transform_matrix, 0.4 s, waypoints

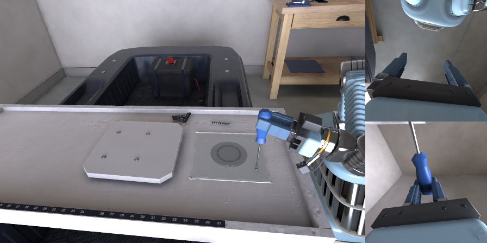R 448 -644 957, -30 -93 19, 95 -31 0, 29. L 311 -31 962, 0 0 -100, 0 100 0, 94. Camera 925 -758 1298, -80 -14 -59, -13 99 -7
right matrix: -0.063 0.951 -0.302 0.448 -0.184 -0.308 -0.933 -0.644 -0.981 -0.004 0.194 0.957; gripper: 0.029
left matrix: -1.000 0.001 -0.001 0.311 0.001 1.000 0.001 -0.031 0.001 0.001 -1.000 0.962; gripper: 0.094

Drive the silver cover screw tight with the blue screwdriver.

right matrix: -0.100 0.896 -0.433 0.447 -0.166 -0.444 -0.880 -0.643 -0.981 -0.016 0.193 0.951; gripper: 0.000
left matrix: -1.000 0.001 -0.001 0.311 0.001 1.000 0.000 -0.031 0.001 0.000 -1.000 0.961
